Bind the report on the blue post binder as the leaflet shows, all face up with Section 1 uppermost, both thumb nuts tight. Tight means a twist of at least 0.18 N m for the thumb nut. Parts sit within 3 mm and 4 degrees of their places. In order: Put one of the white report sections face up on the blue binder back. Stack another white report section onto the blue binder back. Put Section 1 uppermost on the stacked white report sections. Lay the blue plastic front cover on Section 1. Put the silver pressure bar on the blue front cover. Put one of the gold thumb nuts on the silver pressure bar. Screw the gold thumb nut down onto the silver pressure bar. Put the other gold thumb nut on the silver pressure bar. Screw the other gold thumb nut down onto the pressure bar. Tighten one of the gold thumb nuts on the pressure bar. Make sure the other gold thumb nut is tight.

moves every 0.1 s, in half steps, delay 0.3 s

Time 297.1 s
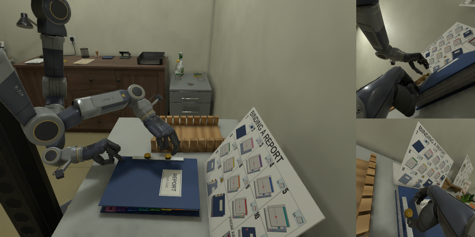C529 R489621406514599490582483445042t515518625i523575625m506575625r490540566l479539559e402577372 L444632405581557512443582490000t521456580i517452624m506457574r490460566l478461560e368579456

R498500499500446500500 Li505521490
R499500497500444500500 Li505520490
R499500497500444500500 Li505521490
R499500497500444500500
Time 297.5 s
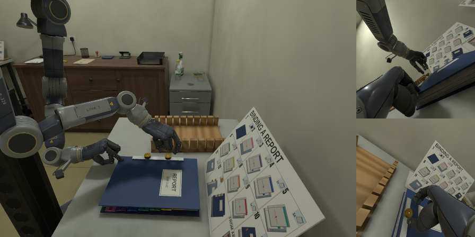C529 R489621406517599497597483484042t515518625i523575625m506575625r490540566l479539559e392580364 L444632405581557512444582490000t521456580i517453624m506457574r490460566l478461560e368579456

R499500497500444500500
R502500496501446498500 Li505520491
R501500498501446498500 Li505519491
R500498500500448500500 Li505520490
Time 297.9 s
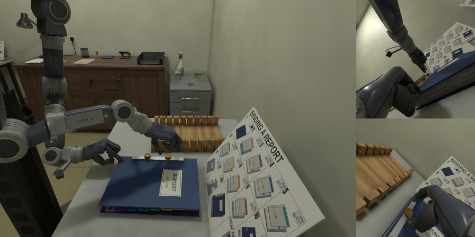C529 R489621406516599504595483526042t515518625i523575625m506575625r490540566l479539559e387580361 L444632405581557512444582490000t521456580i517452624m506457574r490460566l478461560e368579456

R500498500500454500500
R500498500500464500500 Li505520490
R500500500500474500500
R499500502500484500500
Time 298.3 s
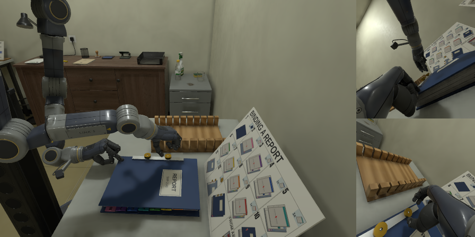C529 R490621406513599511575483564042t515518625i523575625m506575625r490540566l479539559e392580361 L444632405581557512443582490000t521456580i517452625m506457574r490460566l478461560e368579456

hold
hold
R498500499
hold
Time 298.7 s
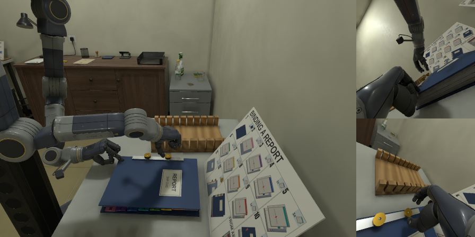C529 R490621406511598513563483576042t515518625i523575625m506575625r490540566l479539559e395580361 L444632405581557512443582490000t521456580i517452625m506457574r490460566l478461560e368579456

R498508499t500502500m500499500
R497522501t500510499i500496500m500496499r500500499l500500499
R497528501t500504500i500497500m500496500r500501500l500500501
R499526502t500507499i500497500m500496499r500500499l501500500
R500520500t501516496i499492499m500492498r500500497l501500498
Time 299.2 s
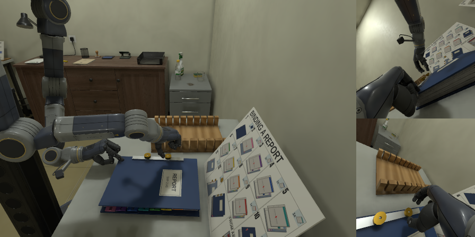C529 R490622405511598513563483576040t515520624i523575625m506575625r490540566l479539559e395580361 L444632405581557512443582490000t521456580i517452625m506457574r490460566l478461560e368579456

R500508500t500498500i500499500m500500501r500500501l500499500
Rt500494501m500502501r500500501l500500501
Rt500492501
Rt500498501i501496500m500495500
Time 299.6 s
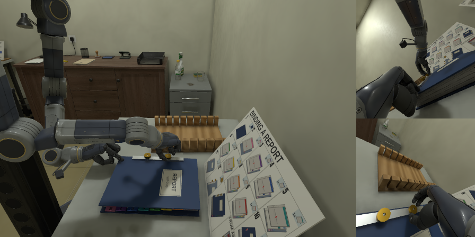C529 R489628405511599513562483576023t515530623i523568625m506567624r490540564l479539558e395580361 L444632405581557512443582490000t521456580i517452625m506457574r490460566l478461560e368579456

Ri500496500m500495500
Ri500496500m500495500 Li505521489
Ri500496500m500495500
Ri500496500m500495500
